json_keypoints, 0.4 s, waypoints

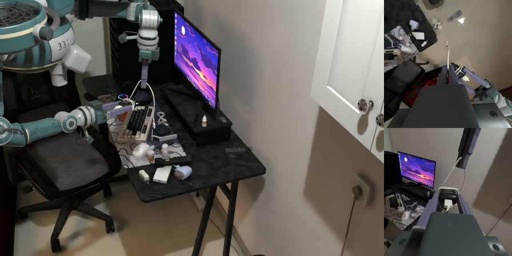R 293 76 1284, 38 91 -14, 92 -37 9, 41. L 341 136 1352, -9 -4 -100, 34 -94 0, 3. Camera 1054 -1220 2156, -31 78 -54, 92 38 3
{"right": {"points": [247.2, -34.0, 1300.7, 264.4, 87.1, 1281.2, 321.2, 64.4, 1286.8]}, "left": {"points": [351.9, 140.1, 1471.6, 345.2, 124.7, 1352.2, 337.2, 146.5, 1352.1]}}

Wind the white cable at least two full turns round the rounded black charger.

{"right": {"points": [247.2, -34.1, 1300.5, 268.7, 85.3, 1281.3, 316.7, 66.1, 1286.0]}, "left": {"points": [366.4, 93.4, 1459.8, 355.0, 81.1, 1340.3, 356.8, 107.3, 1340.3]}}
